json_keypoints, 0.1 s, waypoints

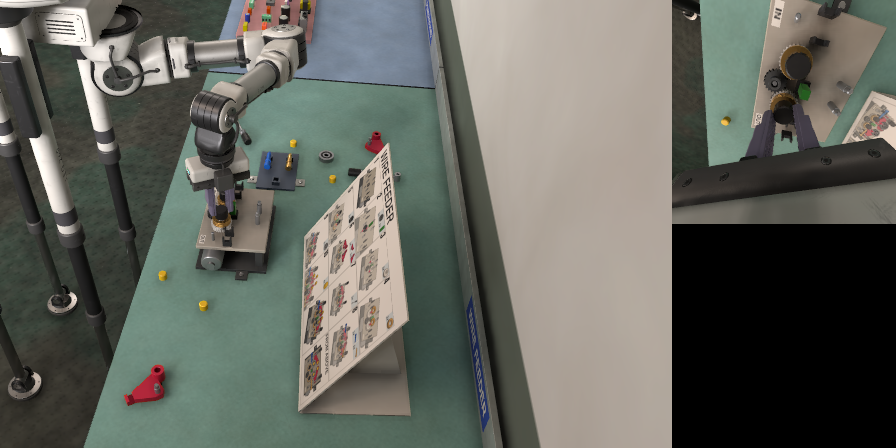R 500 -272 112, 0 -1 -100, 88 47 0, 24. Base. Camera 712 -1241 1016, 1 72 -69, 100 4 7
{"arm": {"points": [499.6, -271.1, 232.4, 480.5, -282.3, 112.4, 519.7, -261.6, 112.4]}, "base": [0.0, 0.0, 0.000]}

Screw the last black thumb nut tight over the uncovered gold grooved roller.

{"arm": {"points": [497.9, -272.1, 231.9, 479.8, -272.2, 111.7, 518.4, -271.8, 112.1]}, "base": [0.1, 0.6, 0.000]}
